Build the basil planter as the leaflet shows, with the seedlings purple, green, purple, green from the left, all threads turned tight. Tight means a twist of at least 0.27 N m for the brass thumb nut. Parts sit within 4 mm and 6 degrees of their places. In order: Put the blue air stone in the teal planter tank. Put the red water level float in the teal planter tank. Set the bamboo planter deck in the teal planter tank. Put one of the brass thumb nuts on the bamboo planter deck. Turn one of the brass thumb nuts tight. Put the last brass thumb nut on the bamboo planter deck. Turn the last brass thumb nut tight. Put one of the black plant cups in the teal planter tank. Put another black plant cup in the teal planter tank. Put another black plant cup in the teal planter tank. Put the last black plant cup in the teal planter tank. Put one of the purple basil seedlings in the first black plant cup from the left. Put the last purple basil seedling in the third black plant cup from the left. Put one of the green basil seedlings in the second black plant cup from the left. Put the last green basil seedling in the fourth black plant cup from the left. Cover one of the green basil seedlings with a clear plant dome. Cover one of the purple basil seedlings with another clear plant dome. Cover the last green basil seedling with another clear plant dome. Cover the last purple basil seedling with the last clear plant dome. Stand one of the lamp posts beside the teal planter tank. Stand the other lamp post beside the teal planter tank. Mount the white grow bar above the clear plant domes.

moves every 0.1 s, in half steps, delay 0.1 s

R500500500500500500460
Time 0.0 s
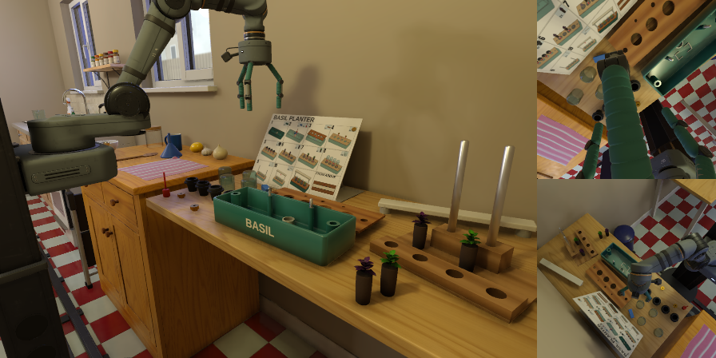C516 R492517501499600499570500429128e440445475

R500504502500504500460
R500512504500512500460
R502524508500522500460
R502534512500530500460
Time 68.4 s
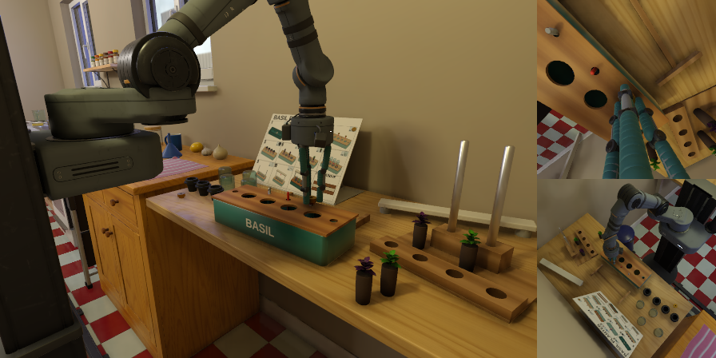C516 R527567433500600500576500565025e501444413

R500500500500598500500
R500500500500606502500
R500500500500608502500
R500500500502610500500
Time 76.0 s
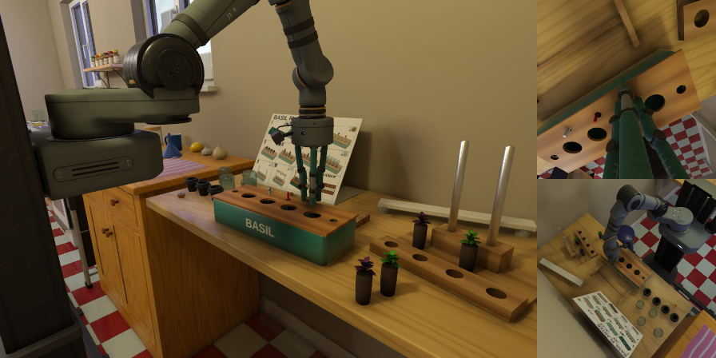C516 R527568433500600499573499432025e502444415

R500500502502612500500
R500500502502610500500
R500500502502606500500
R500500502502580500500
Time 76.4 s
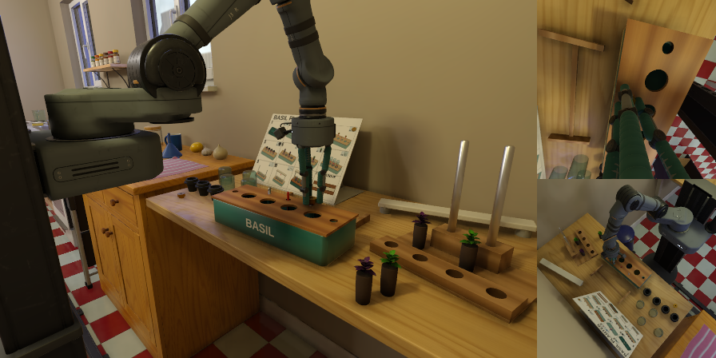C516 R527568432500600499500499400025e503443416

R500500502502552500500
R500500502502540500500
R500500502502536498500
R502500502502536500500
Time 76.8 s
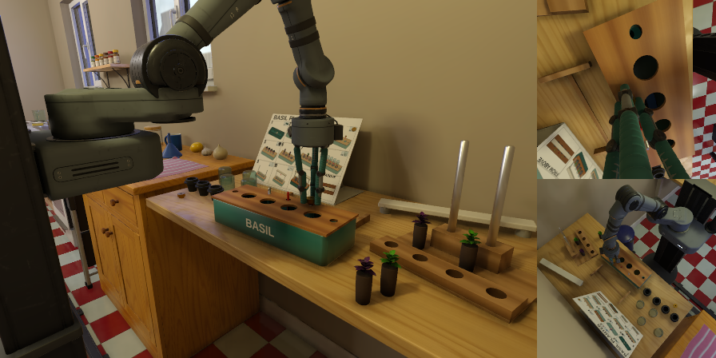C516 R527568432499600499463499407025e503443416

R502500502502540500500e498500492
R502500502500566500500
R502500502502594500500
R502500502502608500500
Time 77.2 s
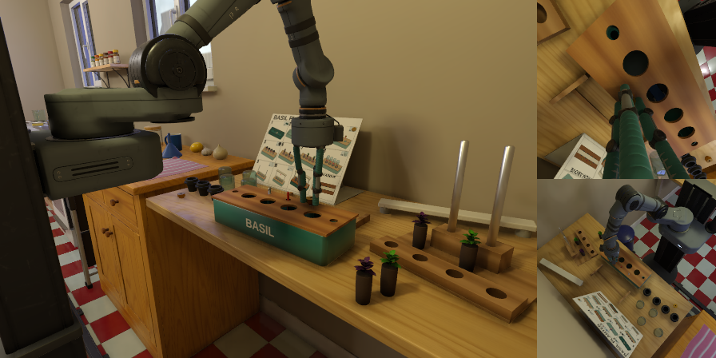C516 R527568432500600499426499433025e503443416

R502500502500610500500
R502500502500610500500
R502500502502608500500
R504500502502610500500
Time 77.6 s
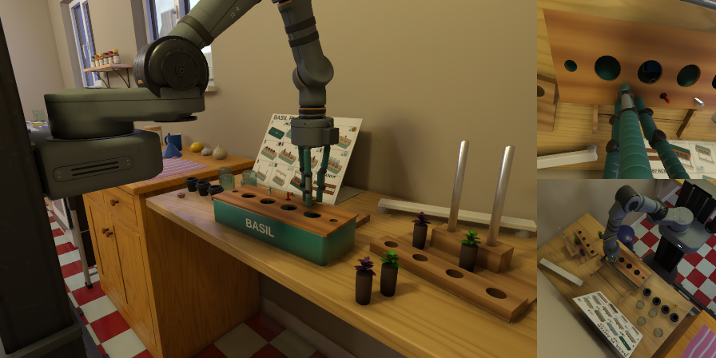C516 R527568432500600500400500498025e503442418

R504500502502608500510e502500500
R504500502502590500508
R504500502502562500500
R500502500500514500500
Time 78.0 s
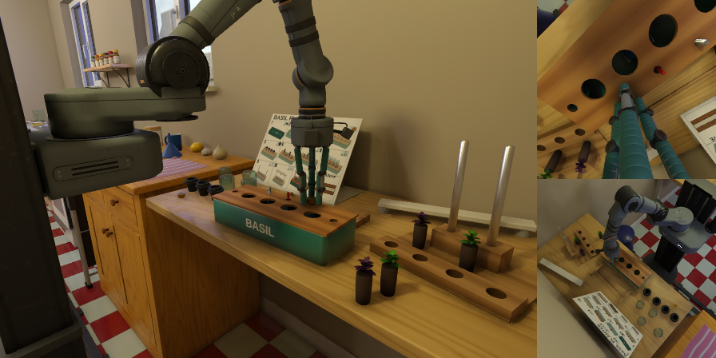C516 R527568433500600500426500568030e504442418

R498500500500464500500
R498500498500426500500
R500500498500406500500
R500500500500398500500
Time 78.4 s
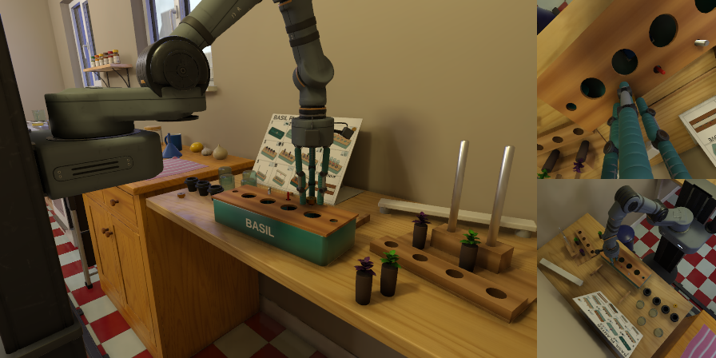C516 R527568433500600500411500546034e504442418

R500500502500396500500
R500500500500396498500
R500500500500396498500
R500500498498396500500
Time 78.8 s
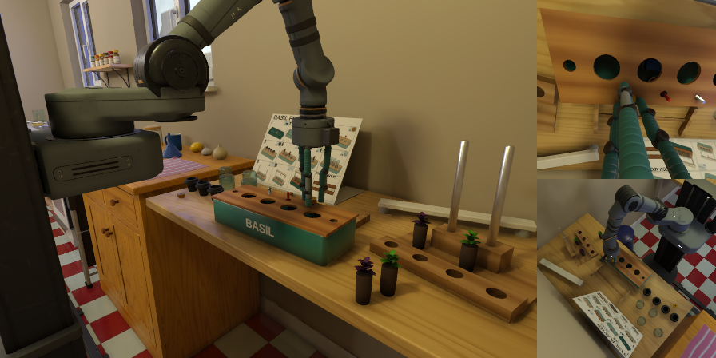C516 R528568433500600500404500471034e503442417

R500500500498396500500
R500500502500396500500
R500500500500396500500
R500500498500396500500e496506488
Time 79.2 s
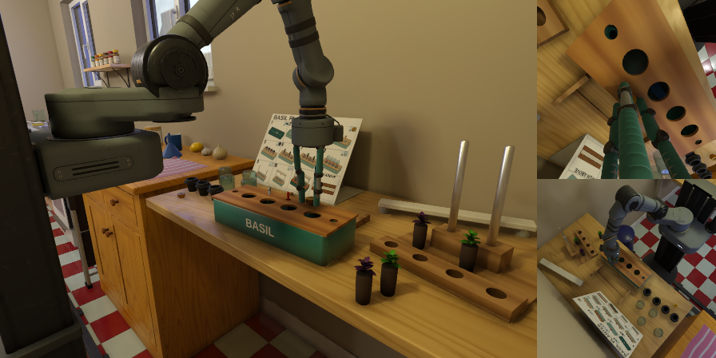C516 R528568433500600500452500412034e503443416

R500500500500396500500
R500500500500396500500
R498500500500396500500
R500500500500396500500
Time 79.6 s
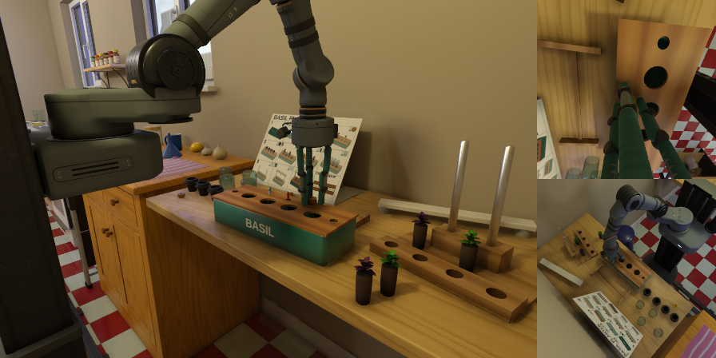C516 R528568433500600500518500402034e502444415

R500500500500398500500
R500500500500398500500
R500500500500396498500
R500500500500396498500
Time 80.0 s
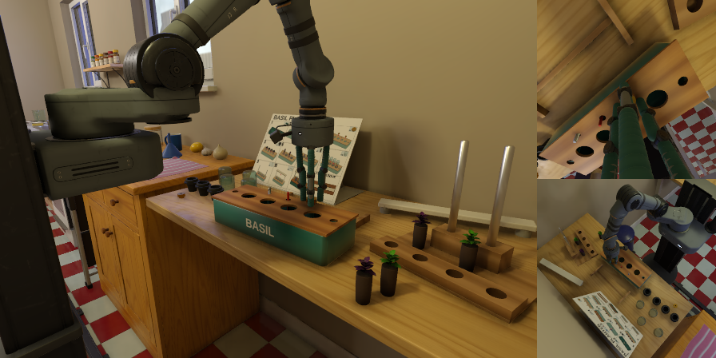C516 R527568433500600500587500451034e502444414

R500500500498396500500
R500500500498396500500
R500500500500396500500
R500500500500398500500
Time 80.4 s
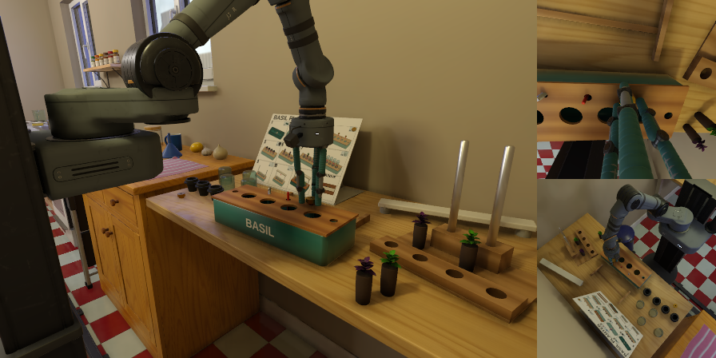C516 R527568433500600500597500526034e502444413

R500500500500396500500
R500500502500396498500
R500500500500398498500
R500500498498398500500
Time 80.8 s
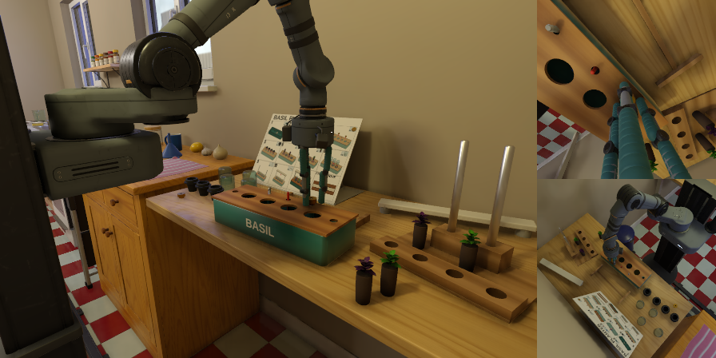C516 R527568433500600500551500586034e501444413

R500500500498400500485
R500500502500414500500
R500500500500436500500
R500500500500466500500
